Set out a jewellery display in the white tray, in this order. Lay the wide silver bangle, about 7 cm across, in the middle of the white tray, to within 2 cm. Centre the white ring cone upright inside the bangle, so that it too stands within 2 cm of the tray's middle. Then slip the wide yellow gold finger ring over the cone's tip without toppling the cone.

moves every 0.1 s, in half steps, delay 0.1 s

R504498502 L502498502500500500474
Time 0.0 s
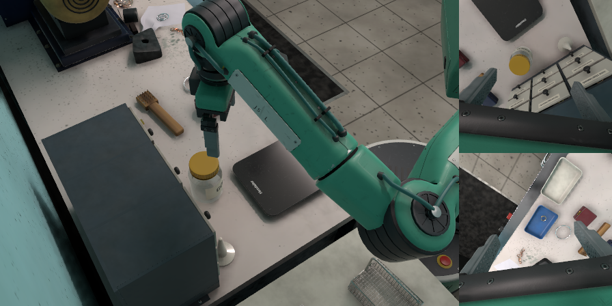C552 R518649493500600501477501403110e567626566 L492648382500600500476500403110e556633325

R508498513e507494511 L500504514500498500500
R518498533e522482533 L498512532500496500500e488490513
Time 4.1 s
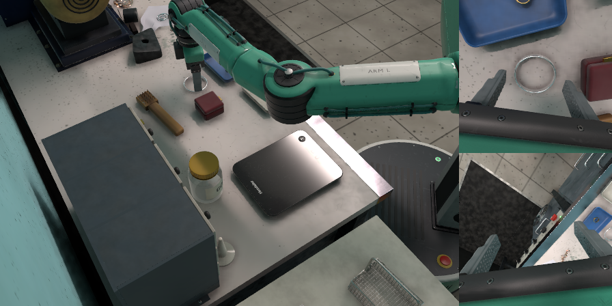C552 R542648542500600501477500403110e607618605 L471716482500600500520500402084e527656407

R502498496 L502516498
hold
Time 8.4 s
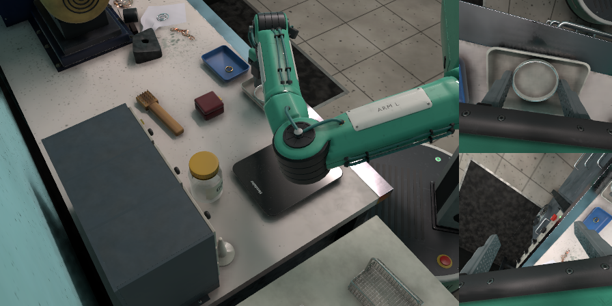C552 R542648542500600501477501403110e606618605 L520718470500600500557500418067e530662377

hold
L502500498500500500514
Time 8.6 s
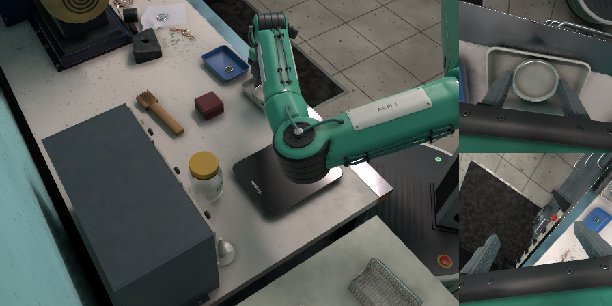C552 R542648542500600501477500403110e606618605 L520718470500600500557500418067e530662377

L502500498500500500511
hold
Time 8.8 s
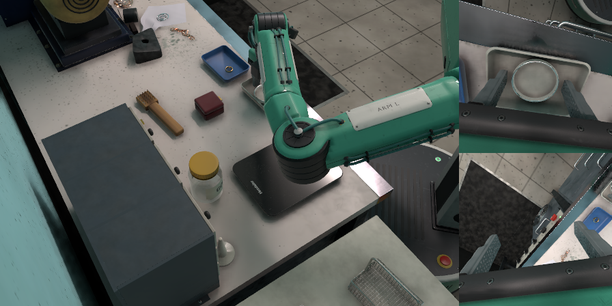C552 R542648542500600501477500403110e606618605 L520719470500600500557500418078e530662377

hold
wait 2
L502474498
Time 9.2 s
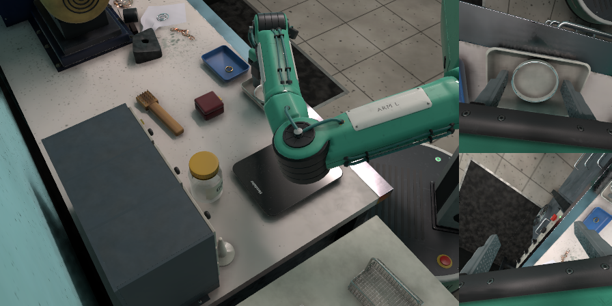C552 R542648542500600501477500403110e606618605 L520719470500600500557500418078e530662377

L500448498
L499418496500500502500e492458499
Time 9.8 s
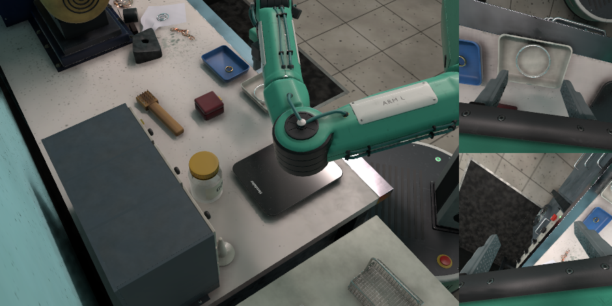C552 R542648542500600500477500403110e607617605 L519698464497600499557501418078e530650370

L482482387493502511500e530482407
L481496383490504513500e536484408
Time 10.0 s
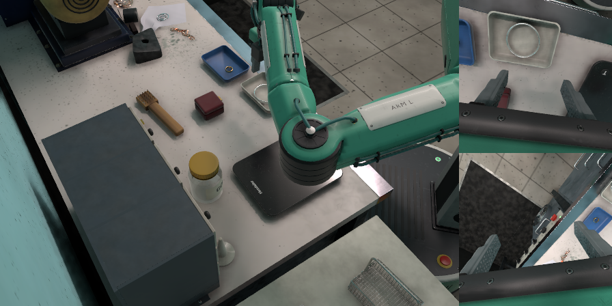C552 R542648542500600501477500403110e607618605 L517695453493600496556501417078e533648360

L481498381490504513500
L483498381490502513500
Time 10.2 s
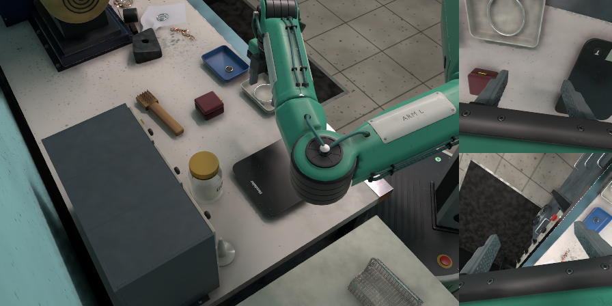C552 R542648542500600501477501403110e607618605 L515694441488599493555501416078e537646350

L483498381490502513500
L483498383490504513500
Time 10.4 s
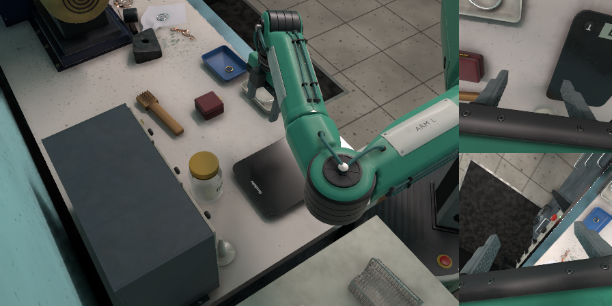C552 R542648542500600501477500403110e607618605 L513694429483598491554501416078e543645340

L481498383490504513500e565486418
L483498383492502513500
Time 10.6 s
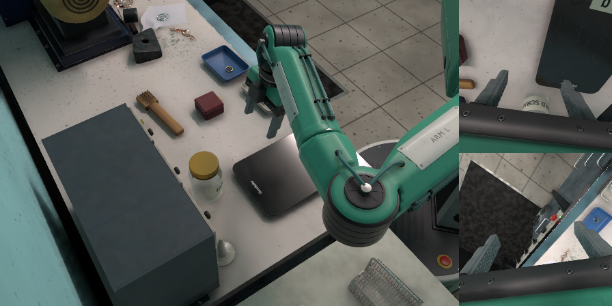C552 R542648542500600501477500403110e606618605 L511694416478597488553501415078e550644331

L483496383492502513500
L483496381490504513500
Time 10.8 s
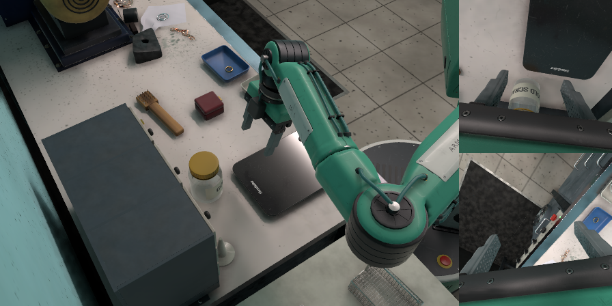C552 R542648542500600501477500403110e606618605 L509694404474595486552501415078e559643323

L481496383490504515500
R502498500 L483498383490502515500
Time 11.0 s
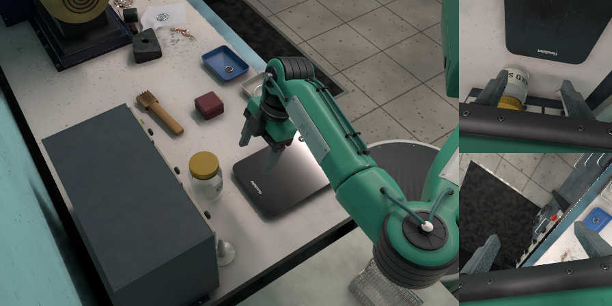C552 R542648542500600501477501403110e606618605 L507694391469594483550501414078e567642316

L482498385490502513500
L482500389492502513500
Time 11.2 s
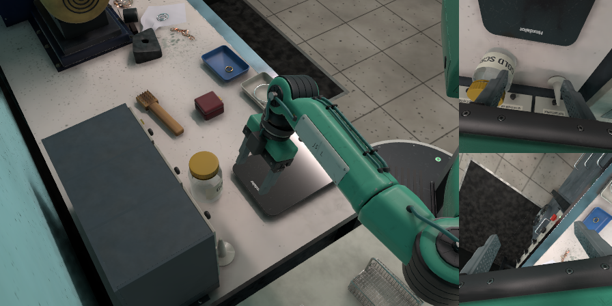C552 R542648542500600501477501403110e606618605 L505694379464591480550501413078e576642310

L481504399492504513500
L482510423493502509500
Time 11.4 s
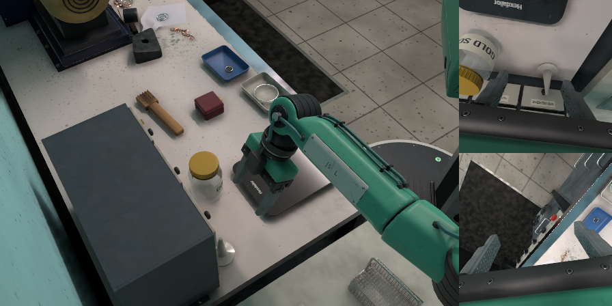C552 R542648542500600501477501403110e606618605 L503694368460589478549501413078e584641306

L482518449495502505500
L489512476498500504500
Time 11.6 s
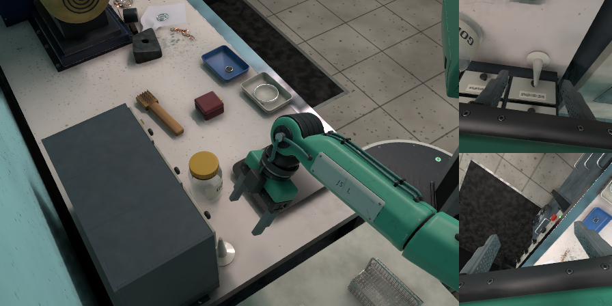C552 R542648542500600501477501403110e606618605 L500696360457587477548500412078e587641305

L499504492
hold
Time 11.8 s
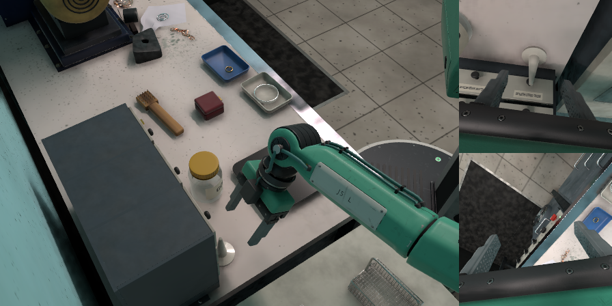C552 R542648542500600501477501403110e606618605 L499697358456587476548500412078e588641304

hold
hold
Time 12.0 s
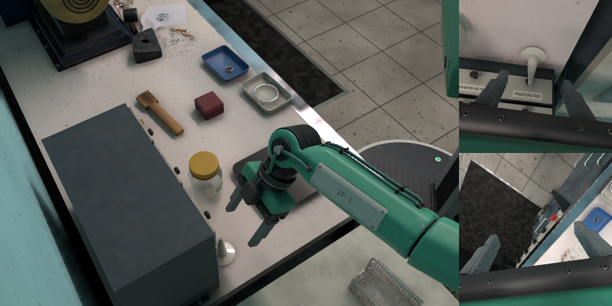C552 R542648542500600501477501403110e606618605 L500697358456587476548500412078e588641304

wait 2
L501496504
hold
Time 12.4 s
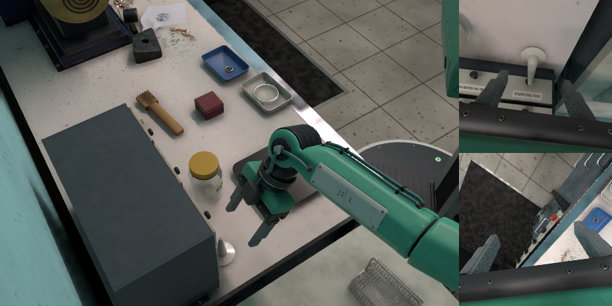C552 R542648542500600501477501403110e606618605 L499697358456587476548500412078e588641304

hold
L502498500
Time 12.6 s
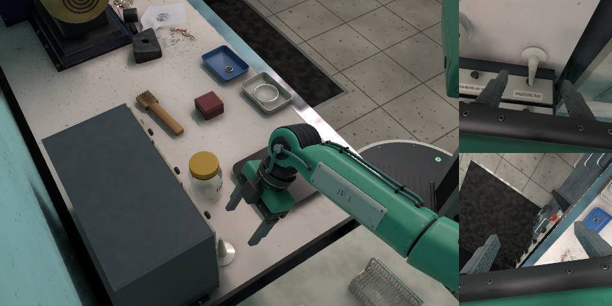C552 R542648542500600501477501403110e606618605 L499697359456587476548500412078e588641305

hold
L492512497500500500466
L473538492
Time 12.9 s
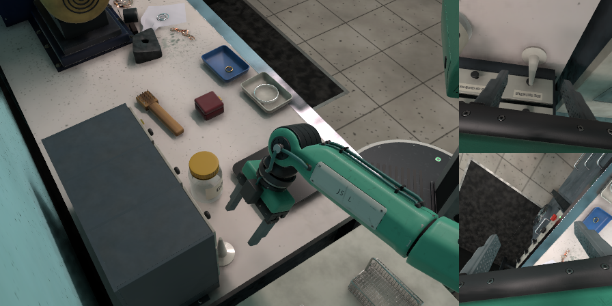C552 R542648542500600501477501403110e606618605 L499697359456587476548500412078e587641305

L461560487
L460570483e472508511
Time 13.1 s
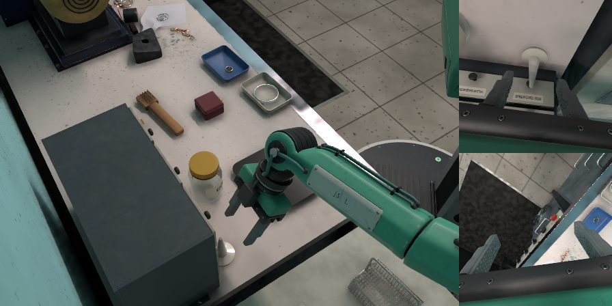C552 R542648542500600501477501403110e606618605 L496703358456587476548500412045e584642306

L470560482
L479540489
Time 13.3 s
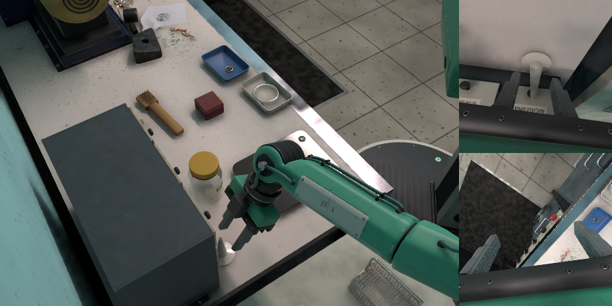C552 R541648542500600501477501403110e606618605 L491710356457587476548500412044e582643307

L491522495
hold
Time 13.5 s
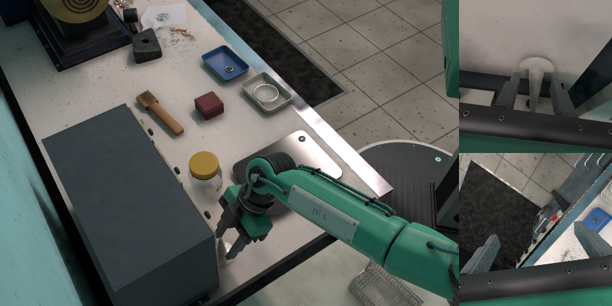C552 R542648542500600501477501403110e606618605 L489714355457587476548500412044e581644308

L502500500
hold
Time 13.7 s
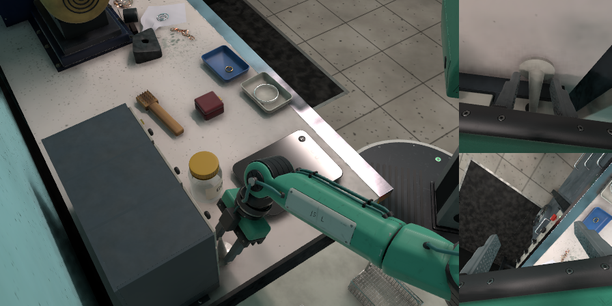C552 R542648542500600501477501403110e606618605 L489715354456587476548500412044e581644308

hold
hold
L502496500500500500460
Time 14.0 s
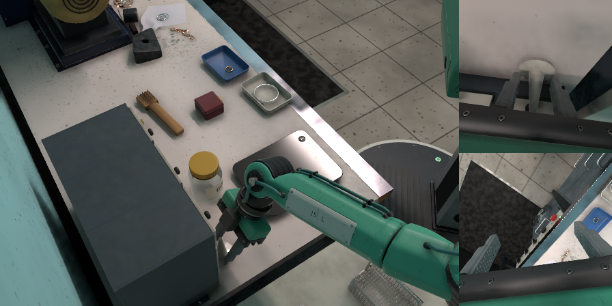C552 R542648542500600501477501403110e606618605 L489715354456587476548500412044e581644308

L502496500500500500460
L502498500500500500470
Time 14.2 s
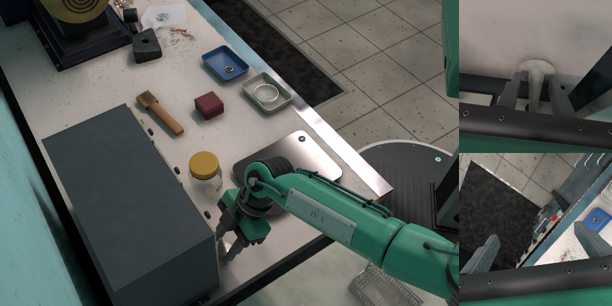C552 R542648542500600501477501403110e606618605 L489715354456587476548500412021e581644308

L502498502
L504494502
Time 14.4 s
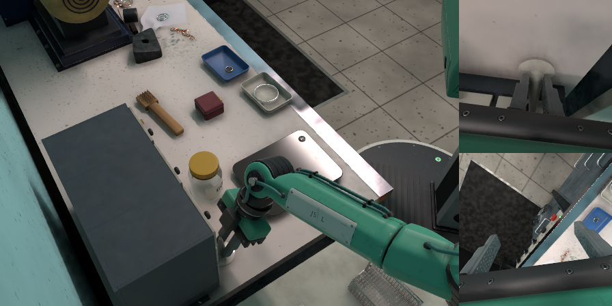C552 R542648542500600501477501403110e606618605 L489715354456587476548500412019e581644308

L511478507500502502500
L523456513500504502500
